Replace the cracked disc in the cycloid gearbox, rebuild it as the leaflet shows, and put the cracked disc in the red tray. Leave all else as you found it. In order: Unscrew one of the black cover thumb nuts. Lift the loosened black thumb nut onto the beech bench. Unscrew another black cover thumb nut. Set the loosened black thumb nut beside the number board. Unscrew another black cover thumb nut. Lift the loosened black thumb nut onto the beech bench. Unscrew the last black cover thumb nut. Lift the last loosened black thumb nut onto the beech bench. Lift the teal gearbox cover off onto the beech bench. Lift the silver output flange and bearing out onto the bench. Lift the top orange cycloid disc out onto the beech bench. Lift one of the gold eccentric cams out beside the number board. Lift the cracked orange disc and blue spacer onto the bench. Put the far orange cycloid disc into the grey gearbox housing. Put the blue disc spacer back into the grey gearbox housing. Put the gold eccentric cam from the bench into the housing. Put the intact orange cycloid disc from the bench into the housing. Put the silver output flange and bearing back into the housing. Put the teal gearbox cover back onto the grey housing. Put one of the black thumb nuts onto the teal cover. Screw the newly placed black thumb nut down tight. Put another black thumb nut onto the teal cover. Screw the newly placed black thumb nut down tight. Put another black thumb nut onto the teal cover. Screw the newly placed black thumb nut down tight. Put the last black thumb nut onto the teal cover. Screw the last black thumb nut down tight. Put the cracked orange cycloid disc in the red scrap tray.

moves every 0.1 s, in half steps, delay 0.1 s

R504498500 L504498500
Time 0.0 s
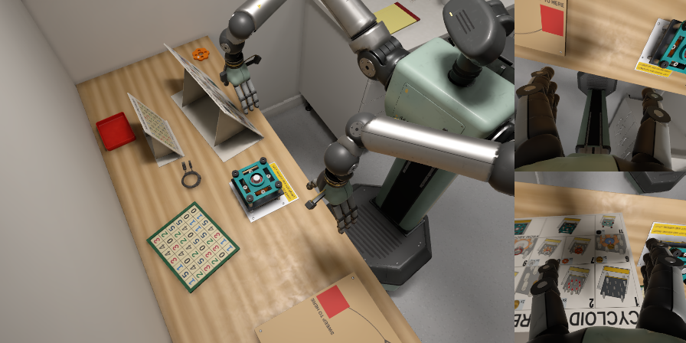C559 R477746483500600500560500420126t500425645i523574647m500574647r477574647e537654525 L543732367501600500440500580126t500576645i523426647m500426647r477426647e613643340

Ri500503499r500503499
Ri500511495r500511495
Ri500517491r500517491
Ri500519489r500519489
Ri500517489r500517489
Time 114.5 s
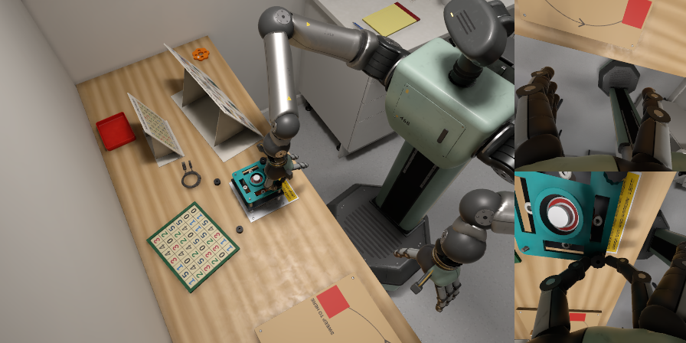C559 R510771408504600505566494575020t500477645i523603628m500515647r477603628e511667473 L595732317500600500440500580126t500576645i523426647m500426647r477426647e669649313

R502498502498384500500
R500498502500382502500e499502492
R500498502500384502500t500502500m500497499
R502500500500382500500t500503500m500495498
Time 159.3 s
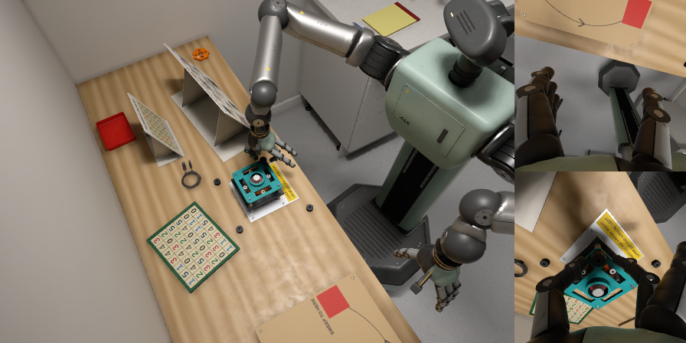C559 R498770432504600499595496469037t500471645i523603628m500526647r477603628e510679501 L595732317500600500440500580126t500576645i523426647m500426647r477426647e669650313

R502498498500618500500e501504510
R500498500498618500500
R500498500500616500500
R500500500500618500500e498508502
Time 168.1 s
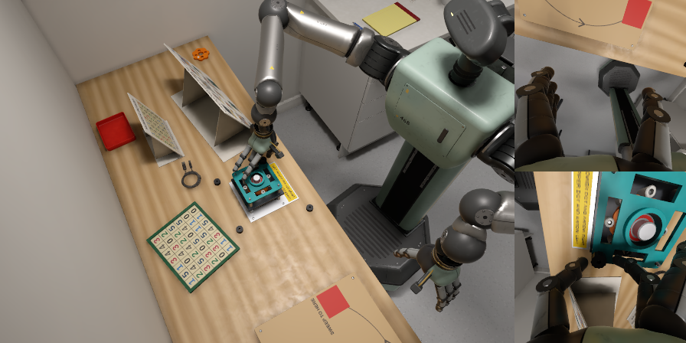C559 R497771431496600497423495436037t500472645i523603628m500526646r477603628e511681503 L595732317500600500440500580126t500576645i523426647m500426647r477426647e669649313

R502498502500500500500
hold
Rt500507500m500496501
Rm500497501
R502498500m500497501
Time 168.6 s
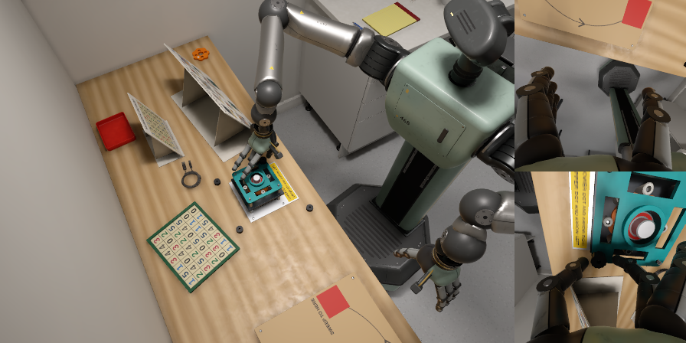C559 R497771431496600497422495438033t500474645i523603628m500525647r477603628e511681503 L595732317500600500440500580126t500576645i523426647m500426647r477426647e669649313

Rm500496500
Rt500504500m500495500
Rt500505500m500495500
Rt500506500m500495500
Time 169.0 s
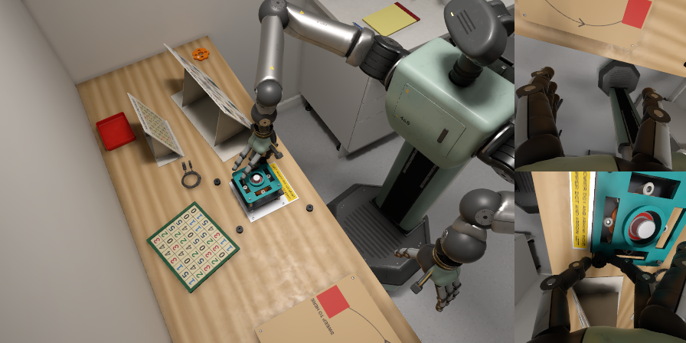C559 R497771431496600497422495438025t500478645i523603628m500520647r477603628e511681503 L595732317500600500440500580126t500576645i523426647m500426647r477426647e669649313

Rt500506499m500495500
Rt500506498m500494499
Rt500506497m500493498
Rm500492498
Rt500505496
Rm500492497
R502498500500492500500
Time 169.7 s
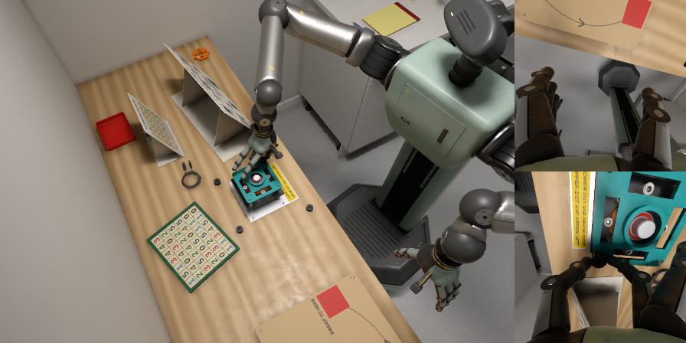C559 R497771431496600497422495438021t500478645i523603628m500517648r477603628e511681503 L595732317500600500440500580126t500576645i523426647m500426647r477426647e669649313

R502498500500454500500e502494500
R504496500500412500500
R504496500500392500500
R504498500500390500500e500494496
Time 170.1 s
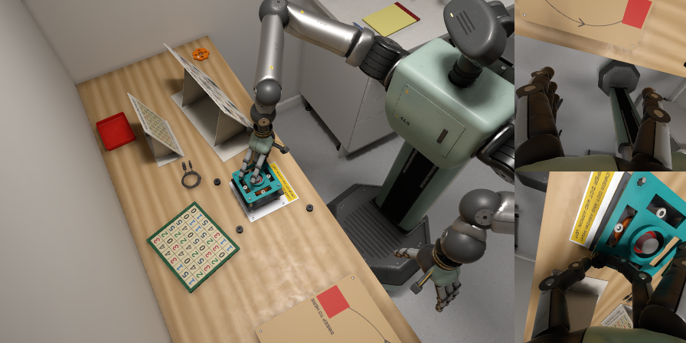C559 R497771431497600496456495410020t500478644i523603628m500516647r477603628e511680504 L595732317500600500440500580126t500576645i523426647m500426647r477426647e669650313

R504498500500388500500
R504496500500388500500e501486492
R504496500500386500500
R504496500500388500500
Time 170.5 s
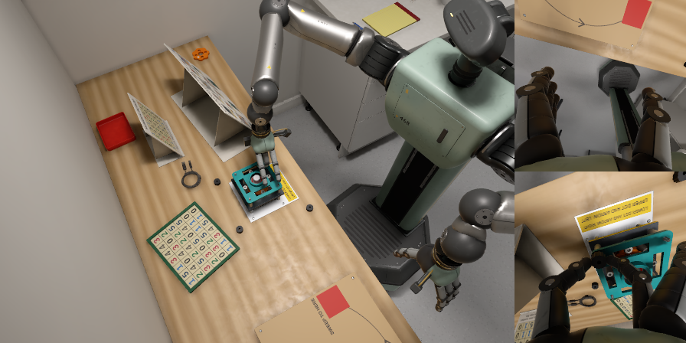C559 R498771431502600495537495407020t500478644i523603628m500516647r477603628e511679504 L595732317500600500440500580126t500576645i523426647m500426647r477426647e669650313

R504498502500388500500e498486482
R504498502500388502500
R504496502500386502500
R504496502500388500500e500482478
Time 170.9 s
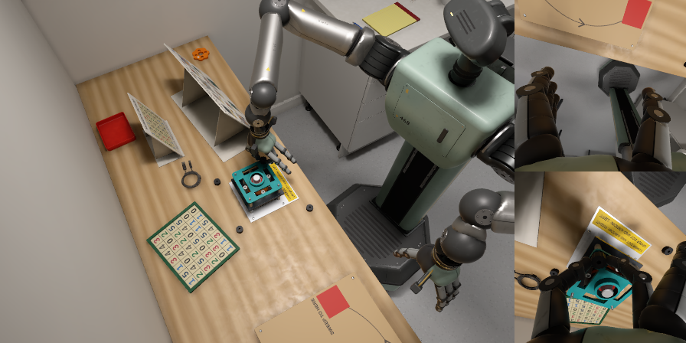C559 R498771431505600498594495465020t500478644i523603628m500516647r477603628e511676501 L595732317500600500440500580126t500576645i523426647m500426647r477426647e669649313

R504498502500386500500
R504496502500390502500
R504496502500388502500e502480478
R502498502500388500500
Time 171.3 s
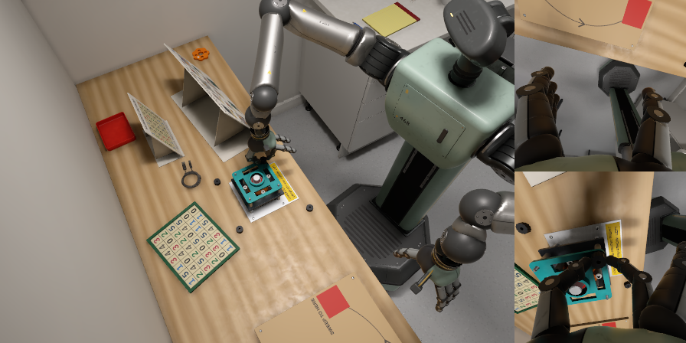C559 R498771432504600503589495546020t500478644i523603628m500516647r477603628e511673498 L595732317500600500440500580126t500576645i523426647m500426647r477426647e669650313

R502498502500386500500
R502498502500386502500
R500498502500388502500e499498494
R500498502500390500500
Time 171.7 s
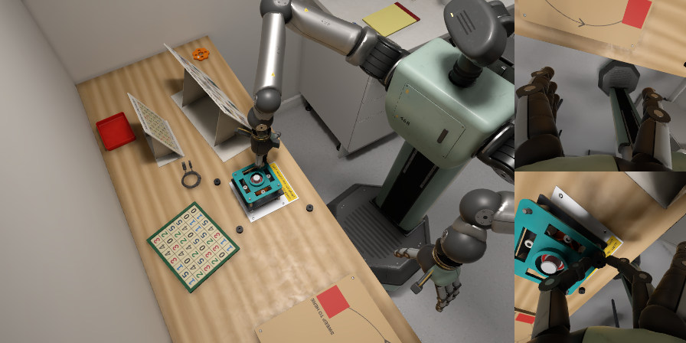C559 R498771432501600505525495597020t500478643i523603628m500516647r477603628e512669495 L595732317500600500440500580126t500576645i523426647m500426647r477426647e669650313

R500498502500388500500
R500498500500388500500
R500498500500388500500e499506506
R500498500500388500500
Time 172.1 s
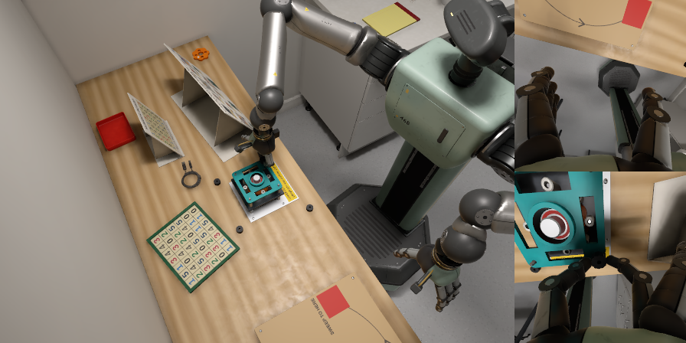C559 R497770432497600505444494583020t500478643i523603628m500516647r477603628e512669495 L595732317500600500440500580126t500576645i523426647m500426647r477426647e669649313

R502498500500388500500
R502498500500396502500
R502498500498434500500
hold
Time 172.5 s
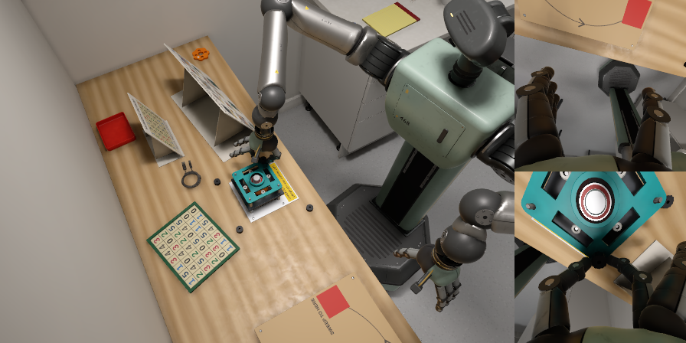C559 R497771432494600502402494521020t500478643i523603628m500516647r477603628e513669497 L595732317500600500440500580126t500576645i523426647m500426647r477426647e669650313

R502498500500496500500
hold
R502496500
R502488502
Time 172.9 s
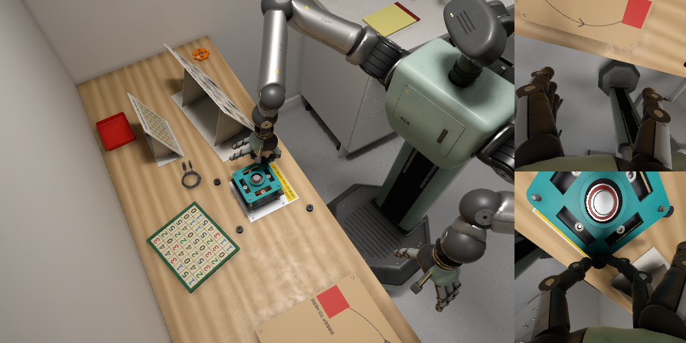C559 R497770432495600501401494516020t500479643i523603628m500517647r477603628e513669498 L595732317500600500440500580126t500576645i523426647m500426647r477426647e669650313

R502474502500506500500
R502452502498526500500e512476503
R502430502498550500500e515472507
R504412504498572498500e517472510
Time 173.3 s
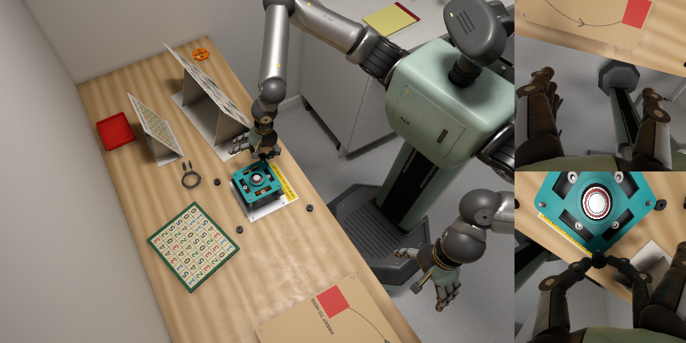C559 R497763432495600501404495529020t500479643i523603628m500516647r477603628e514667499 L595732317500600500440500580126t500576645i523426647m500426647r477426647e669650313

R503402506496584498500e519472512
R505400511496588498500e527456511
R508406519498586496500e533450509
R510426525500572498500e535456513
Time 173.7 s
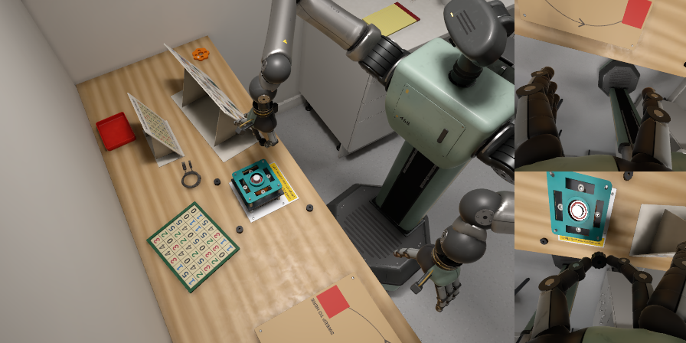C559 R498742433497600501439498579020t500479643i523603628m500516647r477603628e519660503 L595732317500600500440500580126t500576645i523426647m500426647r477426647e669650313

R513454529500556498500e526476521
R515492538500550498500e511502529
R516526544500556498500e498526538
R516560546500570498500e490546541
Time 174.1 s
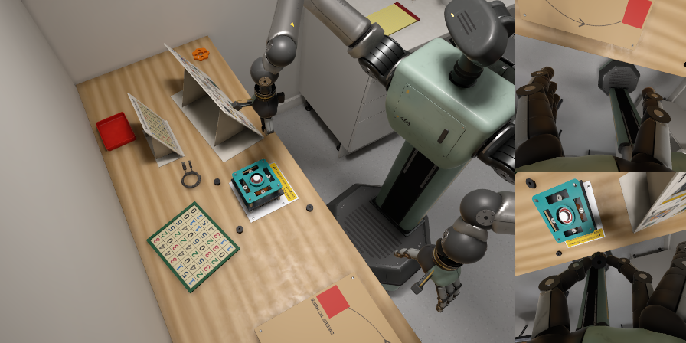C559 R501736440499600501480499598020t500479643i523603628m500516647r477603628e525655508 L595732317500600500440500580126t500576645i523426647m500426647r477426647e669650313

R516582544500582498500e486558541
R514594540500590496500
R513594533500592498500
R513598531500594498500
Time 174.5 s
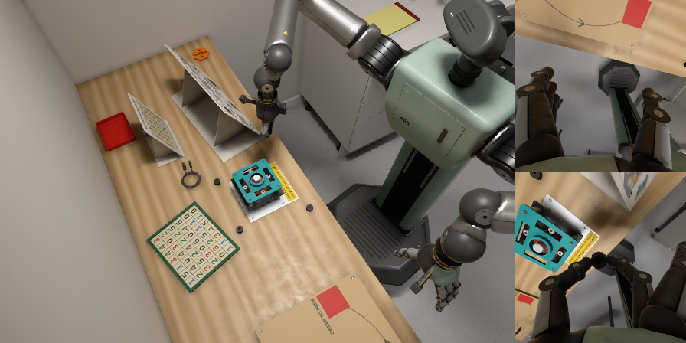C559 R503754449501600501541499591020t500479643i523603628m500516647r477603628e522667517 L595732317500600500440500580126t500576645i523426647m500426647r477426647e669650313

R512596527500592498500
R510598523502592496500
R508598519502592496500e487558509
R507594513502586498500e486566503
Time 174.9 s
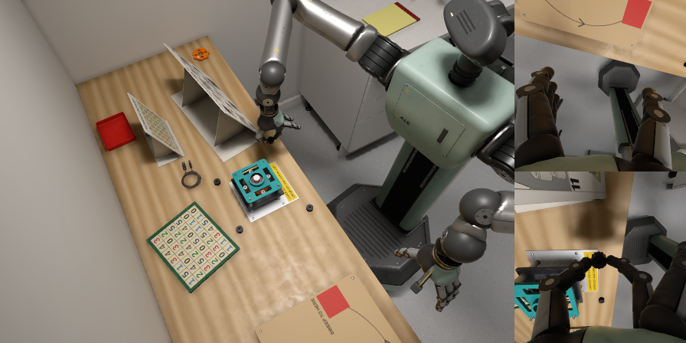C559 R505776455504600501589496545020t500479643i523603628m500516647r477603628e520680522 L595732317500600500440500580126t500576645i523426647m500426647r477426647e669650313

R505582511502574498500e490556503
R503560506502552500500e492536499
R502540502502530500500e492526495
R502530500500512500500e494520497
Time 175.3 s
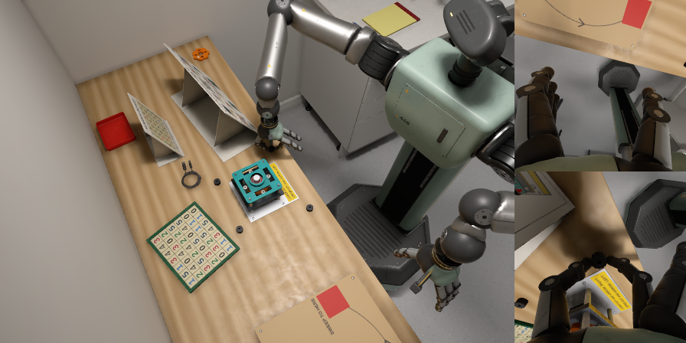C559 R506792457505600500600495499020t500479643i523603628m500516647r477603628e518692522 L595732317500600500440500580126t500576645i523426647m500426647r477426647e669650313

R502526500e496518498
R502514500e496506496
R502504500e498504498
Re498498498
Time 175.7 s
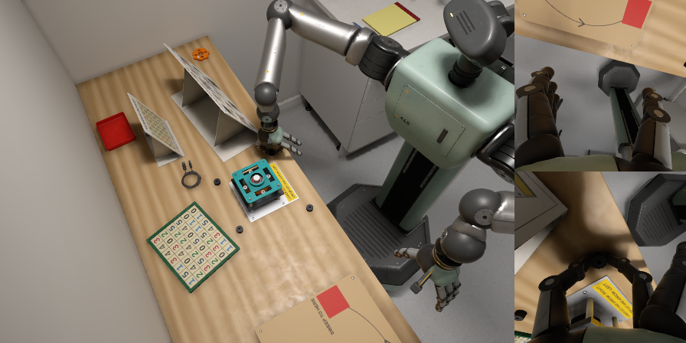C559 R506796456505600500600495496020t500479643i523603628m500516647r477603628e517695522 L595732317500600500440500580126t500576645i523426647m500426647r477426647e669650313

hold
hold
Rt500500502m500497500
Rt500500501m500499500
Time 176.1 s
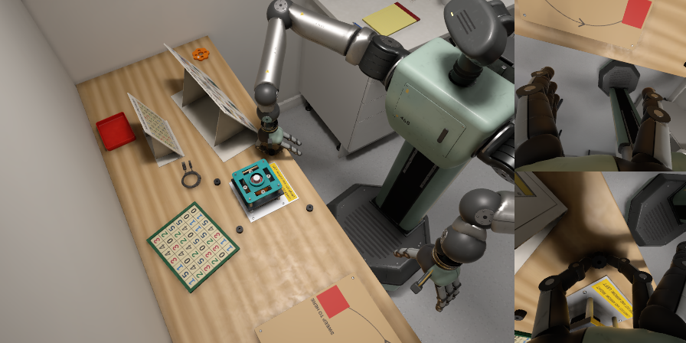C559 R506797457505600500600495496020t500479643i523603628m500517647r477603628e517695522 L595732317500600500440500580126t500576645i523426647m500426647r477426647e669649313

Rt500500499m500500499
R502498500t500499499m500500499
Rm500501499
Rt500499500m500501500
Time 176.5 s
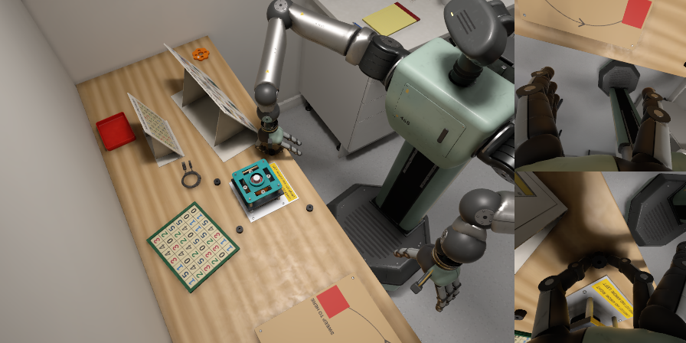C559 R506796456505600500600495496023t500477643i523603628m500518647r477603628e517695522 L595732317500600500440500580126t500576645i523426647m500426647r477426647e669649313

Rt500497500m500503500
Rt500492501m500508500
Rt500488501m500512500
Rt500486501m500514500
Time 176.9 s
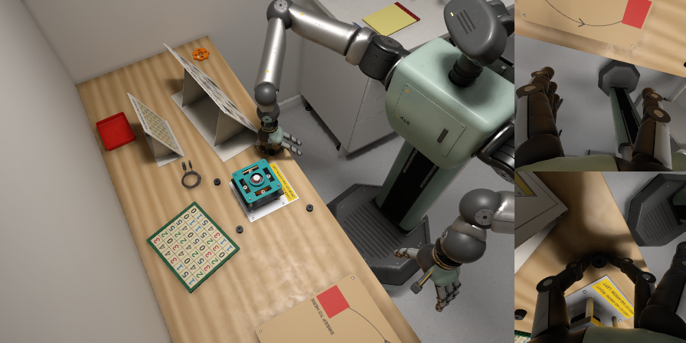C559 R506796456505600500600495496032t500473644i523603628m500523647r477603628e517695522 L595732317500600500440500580126t500576645i523426647m500426647r477426647e669649313

Rt500487501m500512500
Rt500488501
Rt500489500
Rt500491500
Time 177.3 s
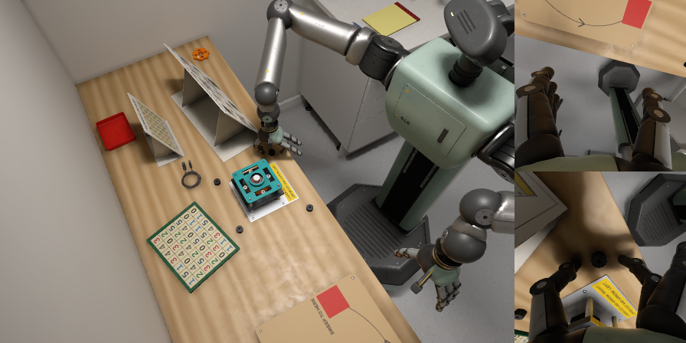C559 R506796456505600500600495496057t500461645i523603628m500536647r477603628e517695522 L595732317500600500440500580126t500576645i523426647m500426647r477426647e669649313

Rt500493500
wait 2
Rt500499500
R502496500
R502482500t500501500
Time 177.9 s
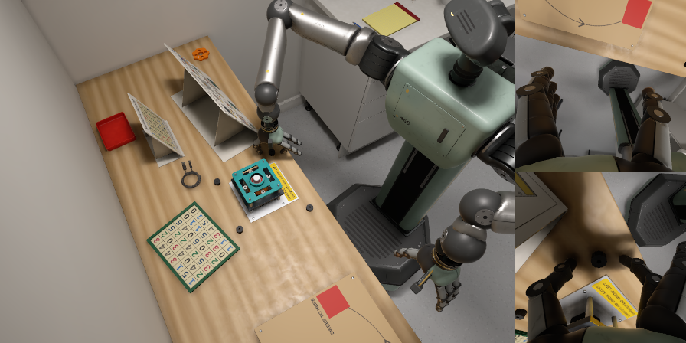C559 R506796456505600500600495496065t500454645i523603628m500536647r477603628e517695522 L595732317500600500440500580126t500576645i523426647m500426647r477426647e669649313

R500462498t500503500
R497438488t500505500
R494424475t500506500
R488420457t500505500
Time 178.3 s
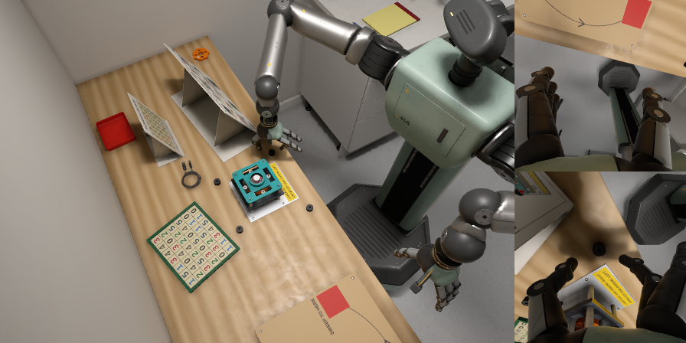C559 R505787455505600500600495496062t500456645i523603628m500536647r477603628e517693523 L595732317500600500440500580126t500576645i523426647m500426647r477426647e669649313

R484424440t500504500
R480434430500490500500t500503500e477438427
R477438424500476502500e481426420
R475444419500466504500
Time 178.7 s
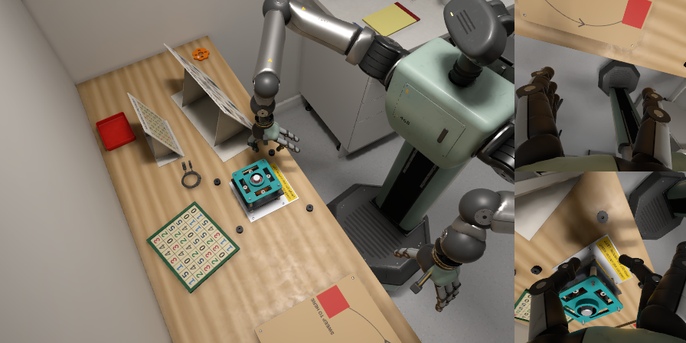C559 R501771441505600500600495501058t500461645i523603628m500536647r477603628e514684513 L595732317500600500440500580126t500576645i523426647m500426647r477426647e669649313

R476454417500462504500
R474464413498460504500
R474476415498460504500
R478494430498466504500
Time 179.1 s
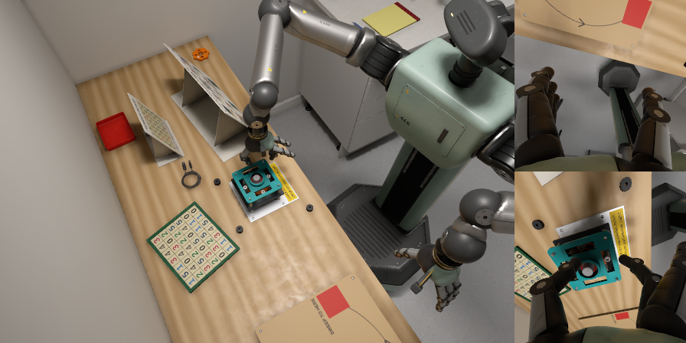C559 R495762423502600501596498529057t500461645i523603628m500536647r477603628e511673494 L595732317500600500440500580126t500576645i523426647m500426647r477426647e669650313

R485512448500474504500
R492526473500484504500
R499530492498492502500
R500520500
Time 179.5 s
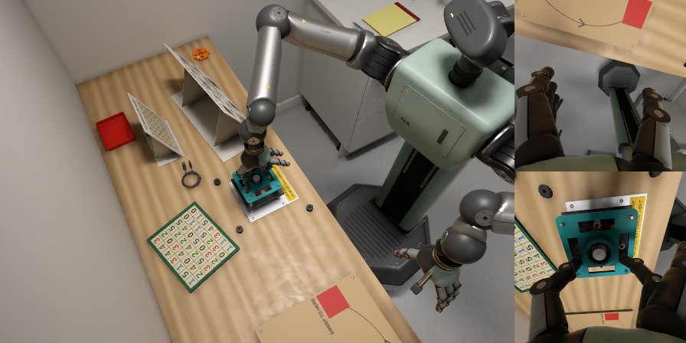C559 R492766413500600501589500545057t500461645i523603628m500536647r477603628e509672482 L595732317500600500440500580126t500576645i523426647m500426647r477426647e669650313

hold
R502500502500500500500
hold
hold
R502506502
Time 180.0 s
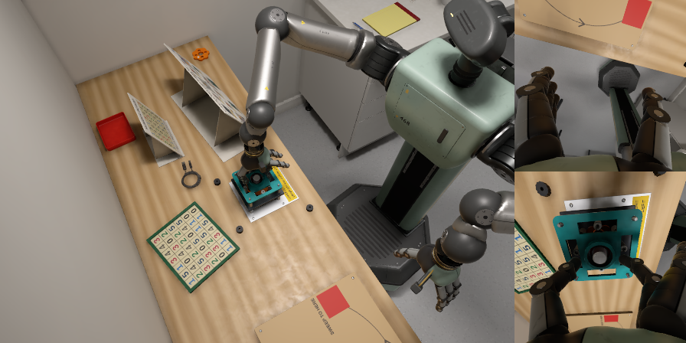C559 R492768413500600501589500546057t500461645i523603628m500536647r477603628e508673482 L595732317500600500440500580126t500576645i523426647m500426647r477426647e669650313

R502514502e499500492
R500518502
R500514502
hold
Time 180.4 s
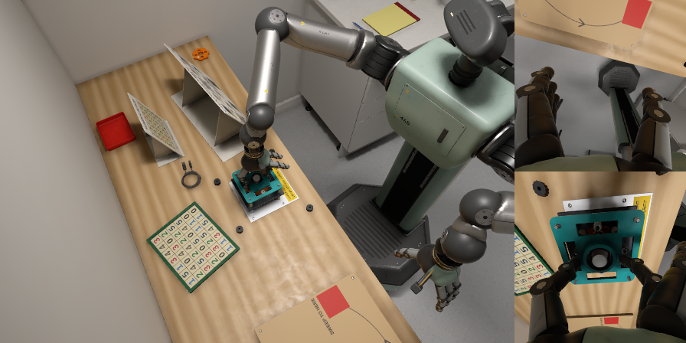C559 R492770413500600501589500546057t500461645i523603628m500536647r477603628e508674481 L595732317500600500440500580126t500576645i523426647m500426647r477426647e669649313

R502502502
R502500502
hold
Rt500502500m500498500
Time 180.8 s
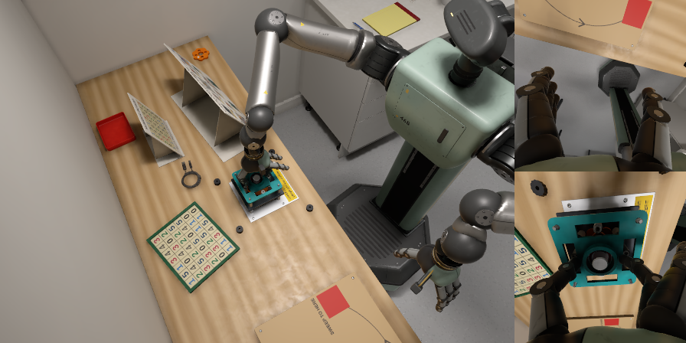C559 R492772414500600500589500546057t500461645i523603628m500536647r477603628e508674481 L595732317500600500440500580126t500576645i523426647m500426647r477426647e669649313

Rt500505500m500495500
hold
Rt500505500m500500499
Rt500504499i500499501m500493498r500499501
Rt500506499i500495504m500489498r500495504
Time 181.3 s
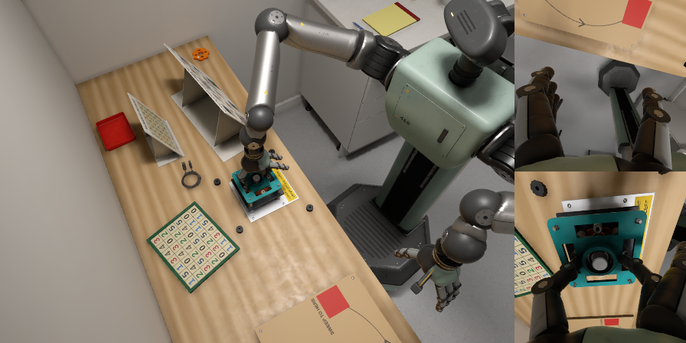C559 R492772414500600501589500546053t500464645i523603628m500535647r477603628e508674481 L595732317500600500440500580126t500576645i523426647m500426647r477426647e669649313

Rt500507499i500494505m500487498r500494505
Rt500508499i500494505m500486498r500494505
Rt500510498i500495504m500485497r500495504
Rt500511498i500494504m500484497r500494504
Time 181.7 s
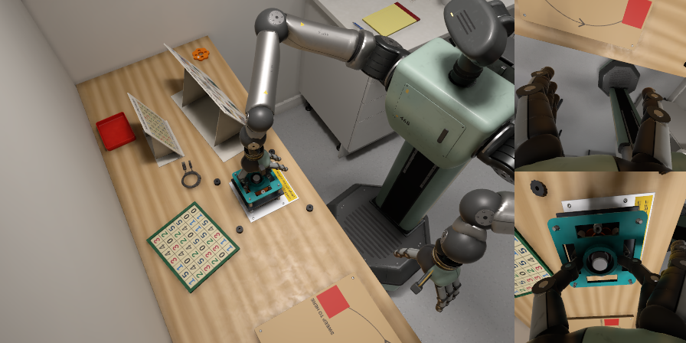C559 R492772414500600501589500546049t500465645i523598633m500532646r477598633e508674481 L595732317500600500440500580126t500576645i523426647m500426647r477426647e669649313

Rt500513497i500494505m500483496r500494505
R502496500i500494504m500482496r500494504
R502488502t500514497i500495503m500480495r500495503
R502476502t500515497i500498501m500479495r500498501
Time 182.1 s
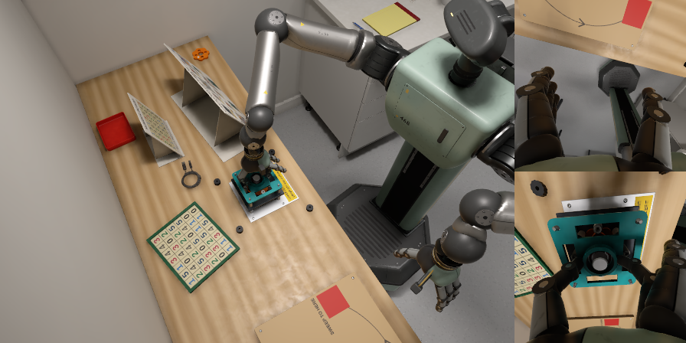C559 R492772414500600501589500546048t500466645i523592638m500532646r477592638e508674481 L595732317500600500440500580126t500576645i523426647m500426647r477426647e669649313

R502470502i500497502m500477494r500497502
R502470500t500516496i500497502m500476493r500497502
R502472500
R502476500t500518495i500497502m500473492r500497502
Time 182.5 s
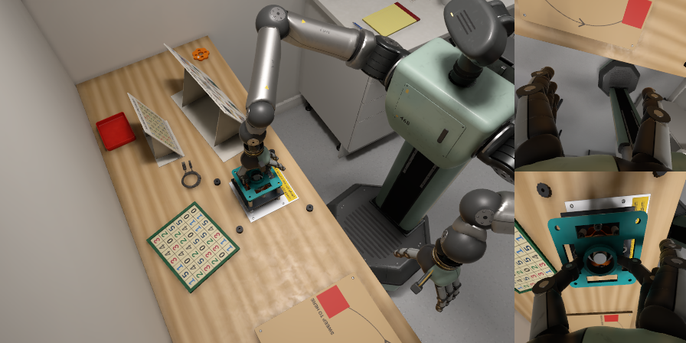C559 R492767414500600500589500546048t500466645i523588640m500532646r477588640e509672482 L595732317500600500440500580126t500576645i523426647m500426647r477426647e669649313

R502484500
Rt500519495i500497501m500471491r500497501
R502498502t500520495m500470490r500498501
Rt500521494i500498501m500468489r500498501
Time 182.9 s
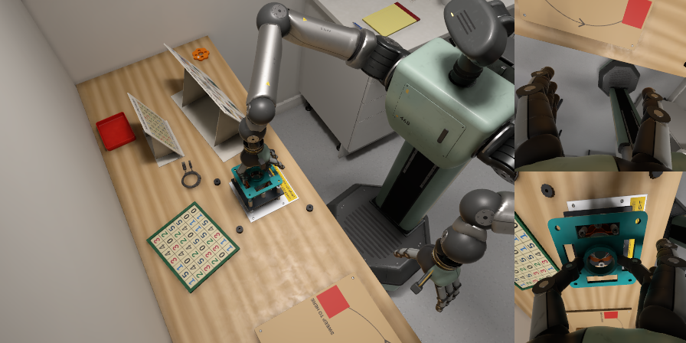C559 R492763414500600500589500546047t500467644i523583643m500532646r477583643e509671482 L595732317500600500440500580126t500576645i523426647m500426647r477426647e669649313

Ri500496502m500467489r500496502
hold
R504490498500502500500
R509476493500508500500t500522494i500497501r500497501
R522468476500516502500e508476477
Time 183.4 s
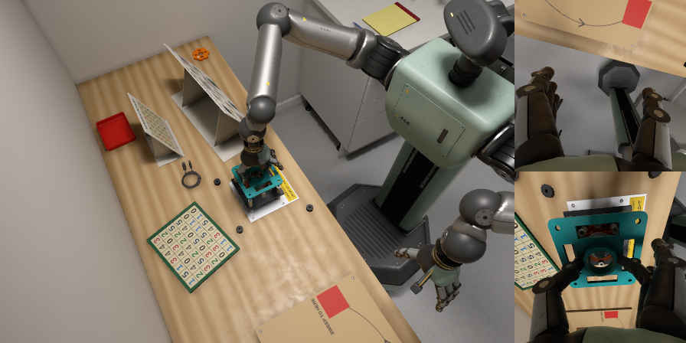C559 R492762413500600500589500545047t500467644i523580644m500532646r477580644e509671482 L595732317500600500440500580126t500576645i523426647m500426647r477426647e669649313

R541472454500522502500e514466455
R556484437500528500500e510476437
R565502428500532498500e505496428
R565520424500532500500
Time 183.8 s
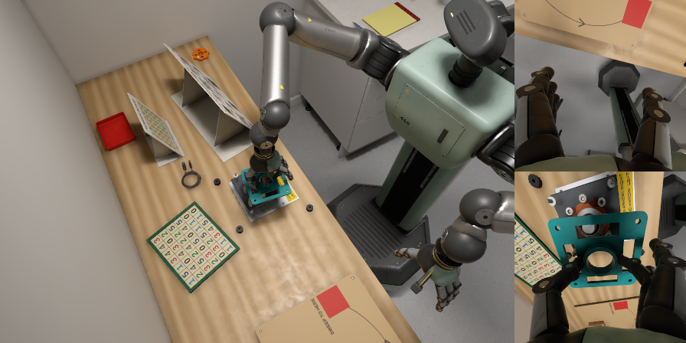C559 R501758403500600501596500528047t500467644i523578645m500532646r477578645e512665474 L595732317500600500440500580126t500576645i523426647m500426647r477426647e669650313

R563534426500534500500
R561542427500534500500
R559552433500534498500
R552562443498532500500
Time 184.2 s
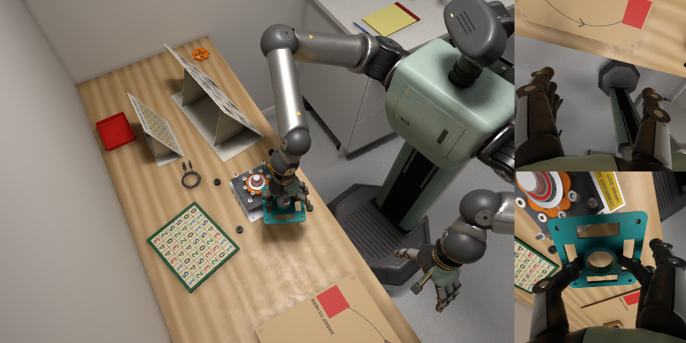C559 R514766386500600502600500503047t500467644i523578645m500532646r477578645e512669458 L595732317500600500440500580126t500576645i523426647m500426647r477426647e669650313

R545574452498532500500
R534580463498532500500e503552446
R522578476498530500500
R513566489500522500500
